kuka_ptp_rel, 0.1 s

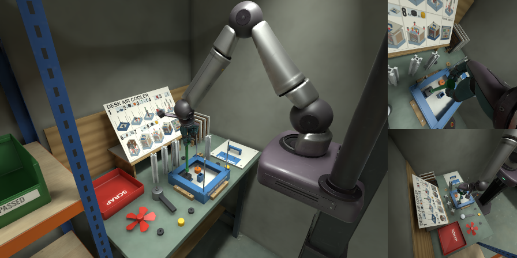R joints -8 42 13 107 110 -49 -45, 526 39 243, 0 0 -100, 49 -87 0, 23, tips 15 27 124, 24 64 125, 7 66 125, -10 43 56, -22 42 50. Torso joints 922. Base. Camera -15 675 735, 55 -70 -46, -78 -62 1

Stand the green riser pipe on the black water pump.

PTP_REL {A1 -0.01, A2 0.27, A3 -0.19, A4 0.02, A5 -0.27, A6 0.42, A7 0.36}
GRIP(8.5)
